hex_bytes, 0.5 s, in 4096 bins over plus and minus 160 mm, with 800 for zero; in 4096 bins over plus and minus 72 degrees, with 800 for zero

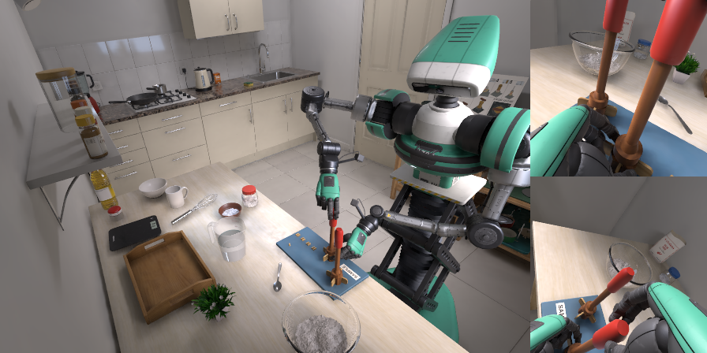R 183 629 824, 3 100 -1, -20 0 -98, 19, tips 14 30 124, 24 65 125, 6 63 125, -10 42 57, -22 42 51. L 188 818 826, -75 65 14, 19 1 98, 20, tips 17 -23 124, 17 -72 125, 6 -45 63, -10 -43 56, -22 -41 51. Base. Camera 855, -4 49 87, 100 8 0

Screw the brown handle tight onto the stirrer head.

7DE7FE801801803E2BF62800800800800800800800800800800800800800800800800800800800800800F2F800800800800800800800800800800800800800800800800800800
